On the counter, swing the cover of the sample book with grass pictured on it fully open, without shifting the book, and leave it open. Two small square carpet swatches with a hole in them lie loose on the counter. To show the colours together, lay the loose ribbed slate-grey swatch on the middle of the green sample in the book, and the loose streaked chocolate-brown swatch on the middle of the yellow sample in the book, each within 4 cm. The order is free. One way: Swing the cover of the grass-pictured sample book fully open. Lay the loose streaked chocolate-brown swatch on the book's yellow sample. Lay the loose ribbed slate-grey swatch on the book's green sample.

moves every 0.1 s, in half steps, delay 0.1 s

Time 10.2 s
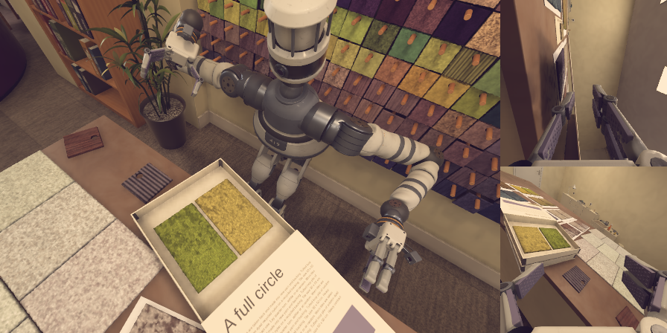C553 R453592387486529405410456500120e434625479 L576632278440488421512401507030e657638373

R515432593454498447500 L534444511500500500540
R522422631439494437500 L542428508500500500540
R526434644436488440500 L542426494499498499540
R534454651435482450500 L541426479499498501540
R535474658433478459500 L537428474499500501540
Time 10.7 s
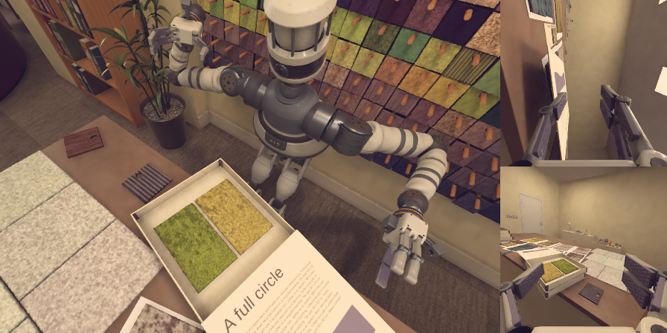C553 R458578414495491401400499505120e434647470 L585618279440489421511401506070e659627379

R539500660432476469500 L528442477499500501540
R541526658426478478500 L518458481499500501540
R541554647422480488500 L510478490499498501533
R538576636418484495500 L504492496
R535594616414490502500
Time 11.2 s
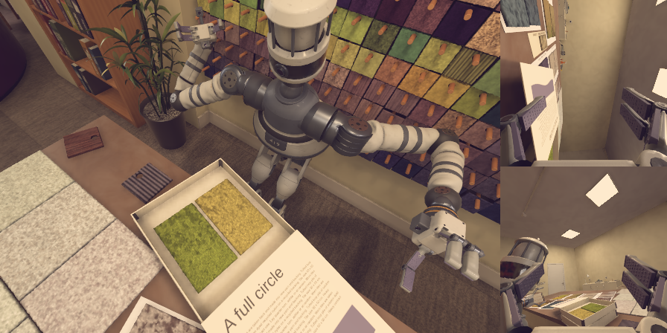C553 R466581450503439421403517484120e437662454 L590607274440488421511401506119e659622377

R530604592411496505500
R523610568410498506500
R516612547410500506500
R512610528410504506500
R506604514411506505500
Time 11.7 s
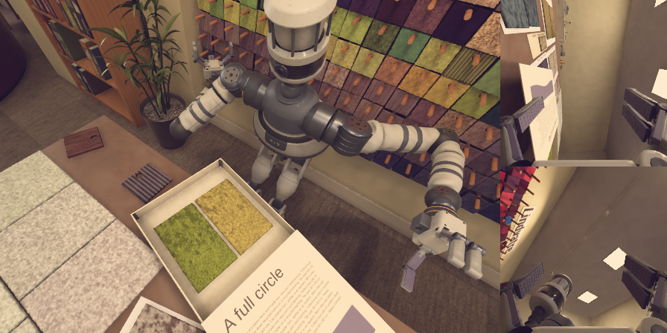C553 R473610472506400495403495476120e444662409 L590607274440488421511401507120e659622377

R500600500411504505500
R496596487411504505500
R493590476411504505500e515340422
R488588466410502503500e517330446
R486584455408500505500
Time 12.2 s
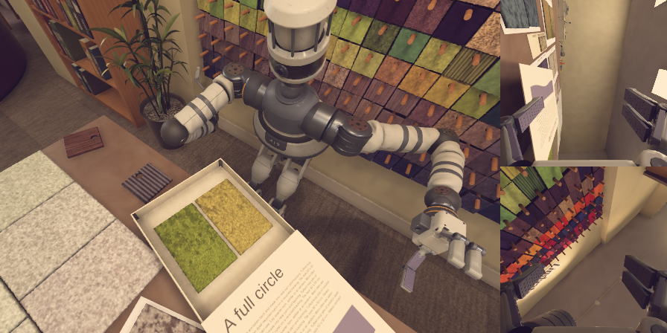C553 R473634470510426566403479491120e448626385 L590607274441488421512401507120e659622377

R483578444408500505500
R480570432411500505500
R475564422411498505500
R471554410410496506500
R467544400408496508500
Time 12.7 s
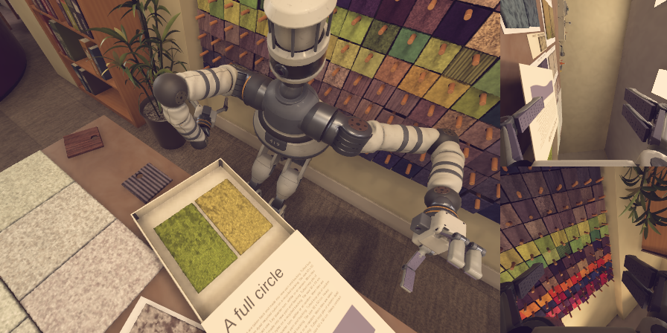C553 R469651455510486599403475507120e454592388 L590607274441488421512401507120e659623377

R462528387408496511500
R460514384412496512500e514400623
R465502401429496509500e461450636
R473494425449496506500e406512643
R474492441458498506500e399544628
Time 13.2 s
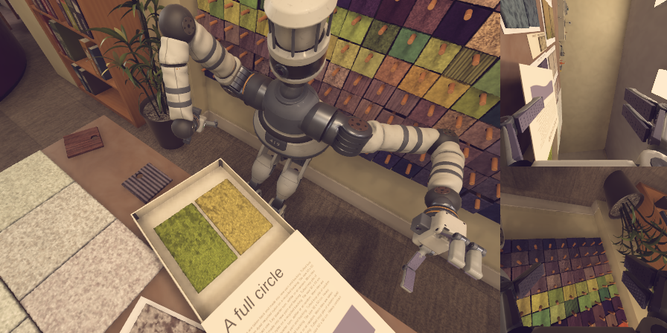C553 R460656429505557582405478521120e457565415 L590607274440488421512401507120e659623377

R474490444460500506500e421552602
R466474421449500509500e434560598
R448456393431502513500e443570598
R428432379419504516500e454570589
R419416380421508517500e462568567
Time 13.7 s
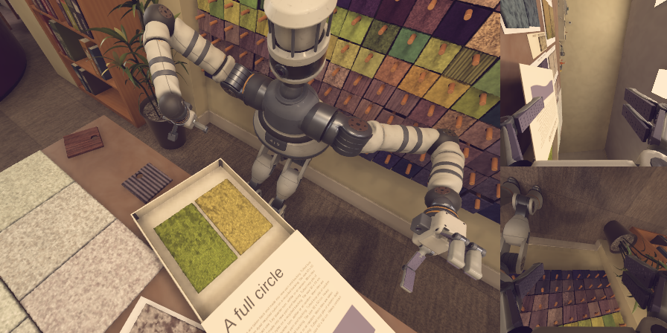C553 R450649407498590544406483530120e435581447 L590607274440488421512401507120e659623377

R407406392427512517500e468568544
R395404407432518517500e472564526
R378412427439524516500e482546519
R361422444449532514500e492524514
R347444464459538513500
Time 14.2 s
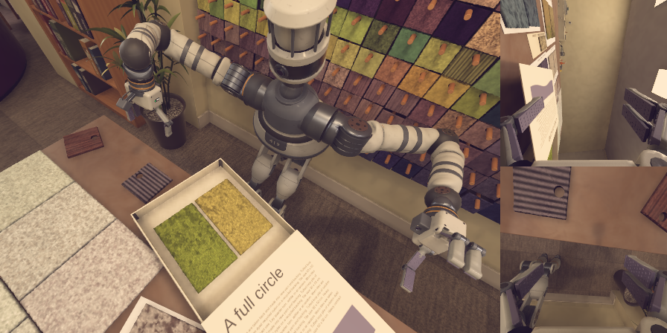C553 R428628385488599493412493548120e430593453 L590607274440488421512401507120e659623377

R336468481470542513500
R333500504483544511500
R336524524494546511500
R363536533501542510500
R398534532504532510500
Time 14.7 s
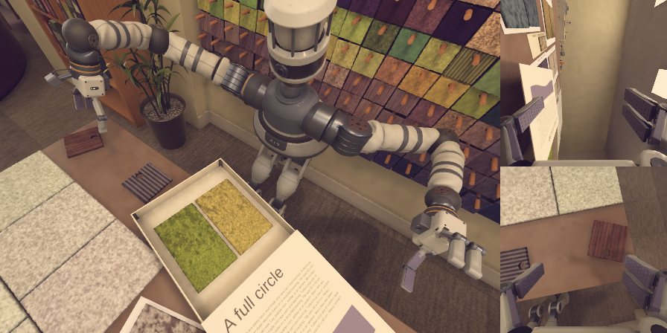C553 R386624383474595480437500578120e428595450 L590607274440488421511401507120e659622377

R442522522504520507500
R473512510
hold
hold
hold
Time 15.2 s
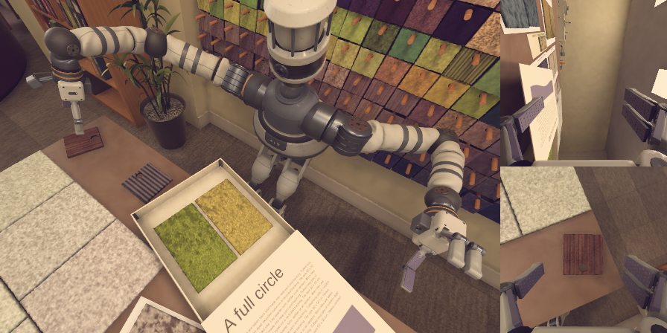C553 R375627386470594485447496585120e428596448 L590607274440488421511401507120e659622377

R487544496
R476584490500500503500
R473594490
R482572493
R490550496
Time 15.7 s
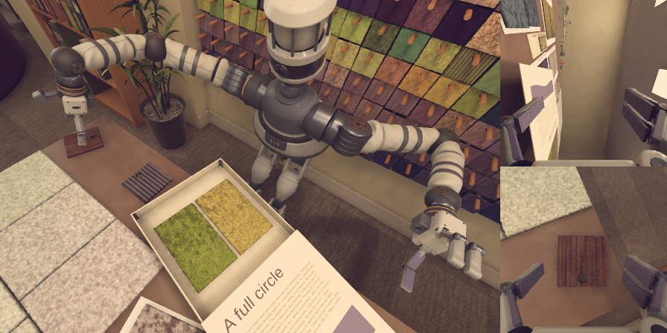C553 R371642384468594486447495585120e426601448 L590607274440488421511401507120e659622377

R494534497
R496518499
R499506499
hold
hold
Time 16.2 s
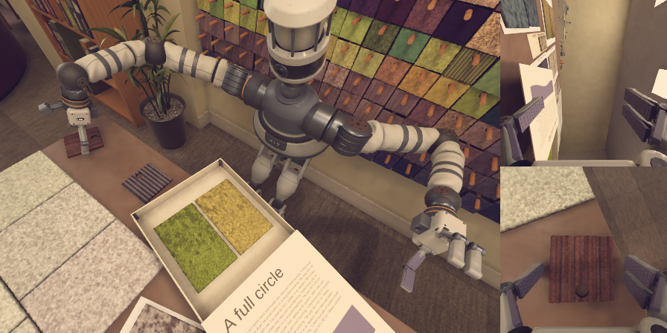C553 R370648384468594485447495585120e426603448 L590607274440488421511401507120e659622377

R500500500500500500469
hold
hold
hold
hold
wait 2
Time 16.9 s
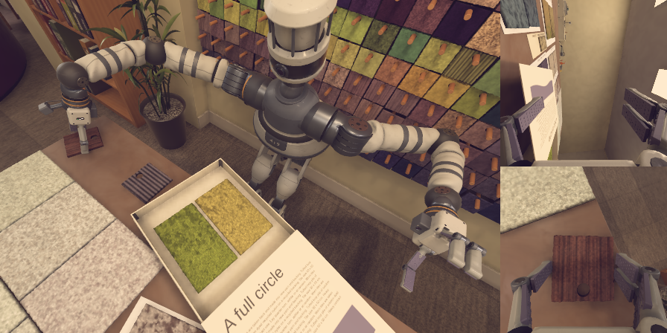C553 R370647384468594485447495585098e426603448 L590607274440488421512401507120e659622377

hold
hold
R497504500500502500491
hold
R497504500500500500500
hold
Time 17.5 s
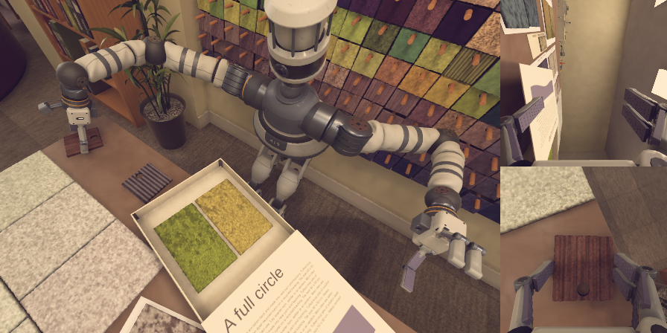C553 R370647384468594485447495585097e426602448 L590607274440488421512401507120e659622377

hold
hold
hold
R506490497
R516472493
R537454480
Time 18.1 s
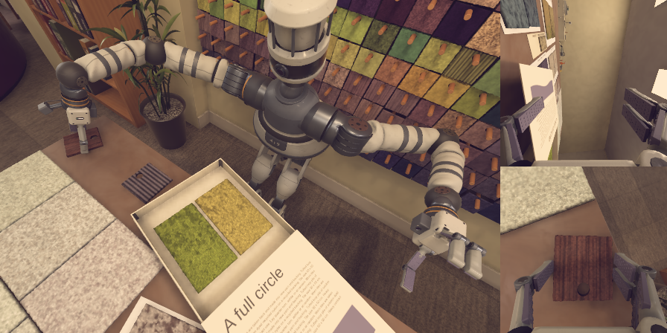C553 R370647384468594485447495585096e426602448 L590607274440488421511401507120e659622377

R561448470500498500500
R586448456500496500500
R603450447501494499500
R616454440501492499500
R621460437500492497500
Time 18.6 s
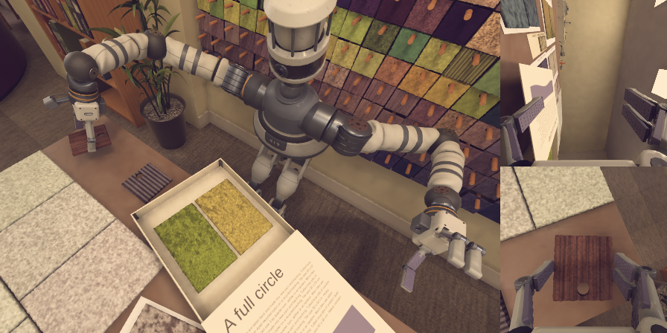C553 R389633374468593484445495583096e428594445 L590607274441488421511401507120e659622377

R623466438500494497500
R623470438500494497500e515468450
R624474437500494497500
R624478437500494497500
R623480436500494497500
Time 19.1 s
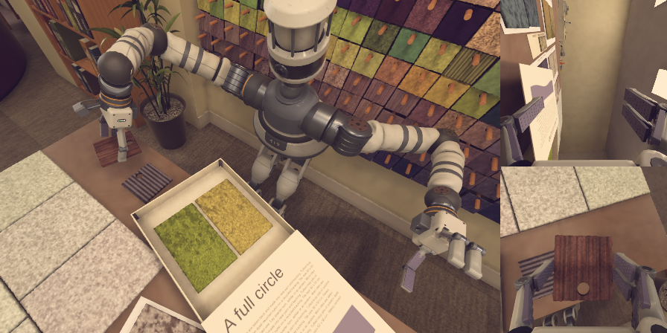C553 R420625359469593483441495581096e433585433 L590607274441488421511401507120e659622377

R624482437500494497500
R625486436
R625488436499494499500
R625492436499494499500
R625496436499494499500
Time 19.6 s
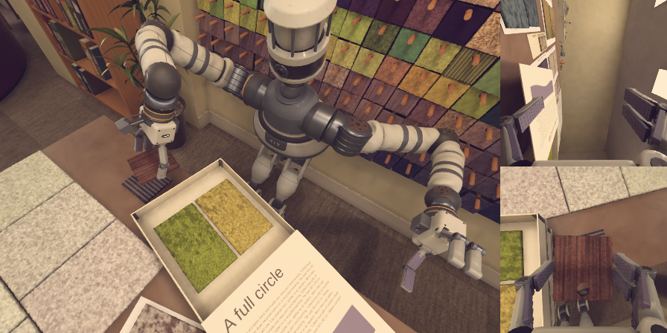C553 R450621343470593482438495578096e445576414 L590607274441488421511401507120e659622377

R625500436499494499500
R627506434499492499500
R625512436499492499500
R623520438499492499500
R607530446
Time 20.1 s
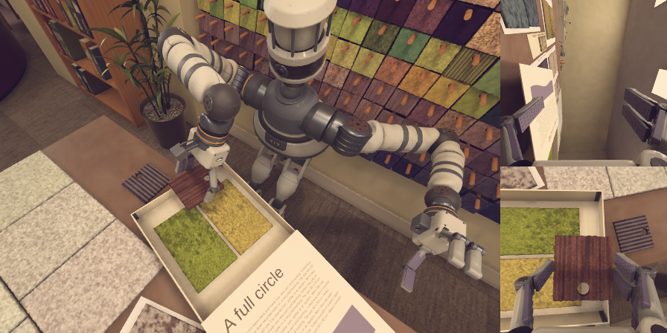C553 R478622329470594481434495575096e461573398 L590607274441488421511401507120e659622377

R586538456499496499500
R562542468
R541540479
R523534489
R511526494
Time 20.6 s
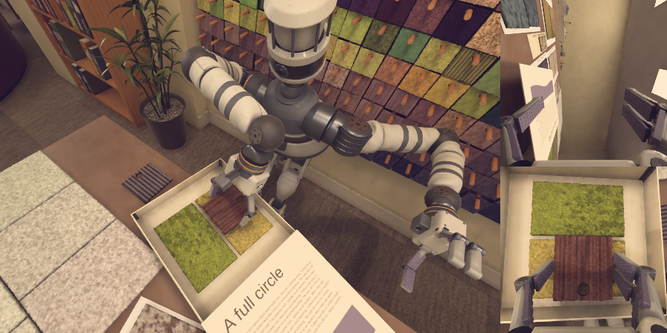C553 R498631319471594480432495573096e475577386 L590607274441488421511401507120e659622377

R504514499
R500506500
hold
hold
hold
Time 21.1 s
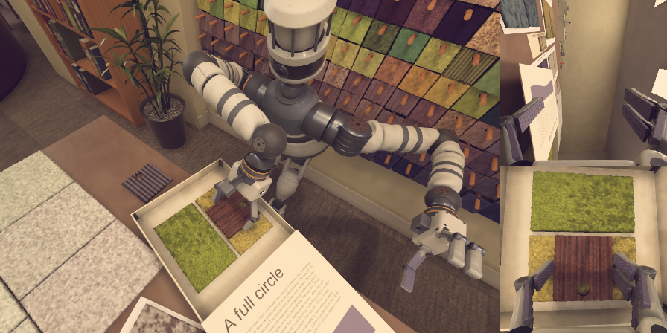C553 R499634318471594479432495573096e476579385 L590607274440488421511401507120e659622377

R500500500500500500524
hold
hold
hold
hold
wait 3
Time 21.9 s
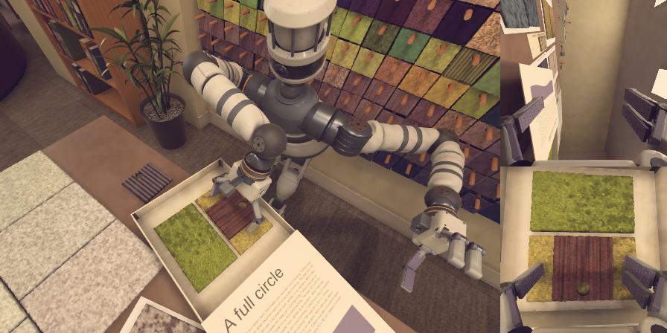C553 R499634318471594479432495573120e476579385 L590607274440488421511401507120e659622377

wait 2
R490476504
R476452513500498500500
R445440530500494500500
R417448544500490500500
R396462554499488501500e406490570
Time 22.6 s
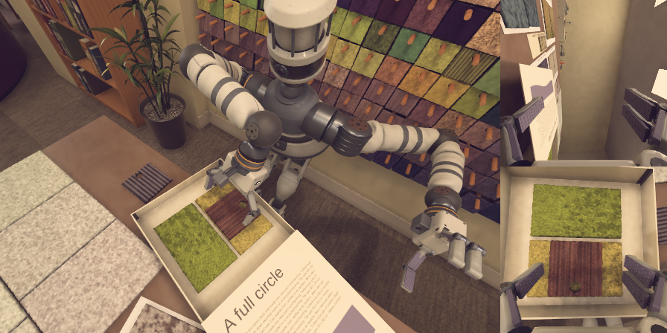C553 R494627321472594479431495572120e472576389 L590607274440488421512401507120e659623377

R389474559499488501500
R387488560501490501500
R387494560501490501500
R386502562501490501500
R386508562500490503500
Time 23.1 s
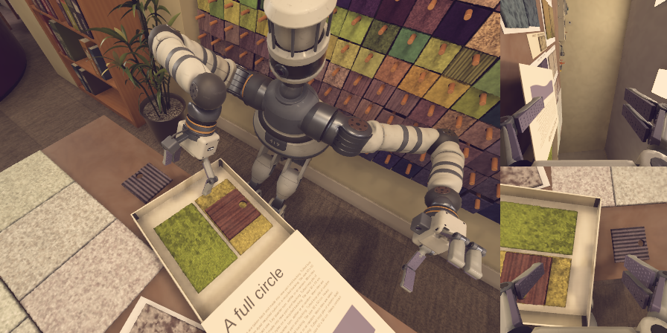C553 R464620336474593474423496564120e445577413 L590607274440488421512401507120e659623377

R387518560500490503500
R393524557500488503500
R414530547
R442532533
R470522516501500501500
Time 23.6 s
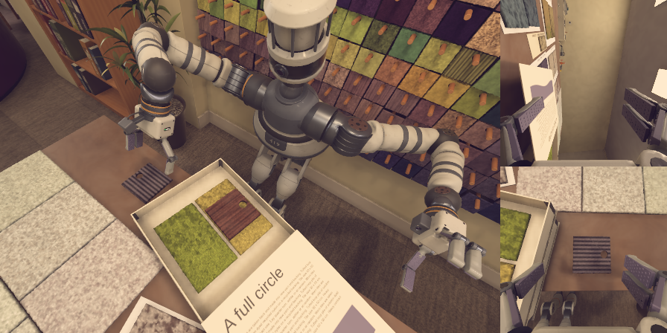C553 R439625350475592471418496557120e433585431 L590607274440488421511401507120e659623377

R489510506
R499502501501500501500
hold
hold
R491542489
